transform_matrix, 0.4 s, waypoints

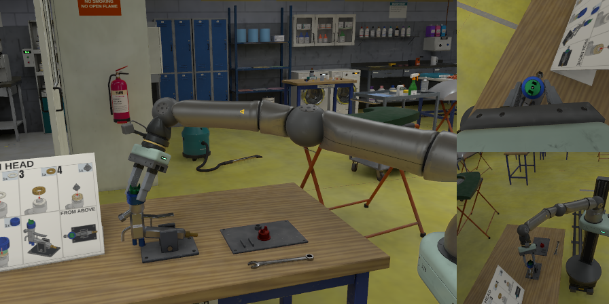R 780 -222 1022, 34 37 -86, 73 -68 0, 45. Base. Camera 490 720 1383, 5 -96 -26, -100 -5 -2
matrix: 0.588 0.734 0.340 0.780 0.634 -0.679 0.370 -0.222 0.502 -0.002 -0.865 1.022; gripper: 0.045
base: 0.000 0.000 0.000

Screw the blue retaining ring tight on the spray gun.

matrix: 0.659 0.649 0.380 0.781 0.560 -0.761 0.328 -0.223 0.502 -0.003 -0.865 1.022; gripper: 0.035
